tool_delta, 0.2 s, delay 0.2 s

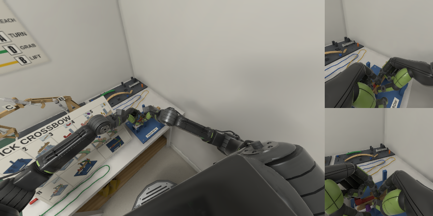R -110 523 378, -61 79 -3, -8 -3 100, 0, tips 16 38 125, 16 57 125, 6 45 65, -10 42 58, -22 41 52. L -117 505 355, 68 73 6, 7 1 -100, 19, tips 15 -23 124, 15 -70 125, 6 -44 74, -10 -40 66, -21 -39 60. Base. Head -24 49. Camera 625, 0 75 66, 100 0 0

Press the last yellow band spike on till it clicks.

R500500501500500500501t500507498i501493498m500500500r500500500l500500500 L493502507499499498501t501500500i498497501m500500500r500500500l499500499 B500500500
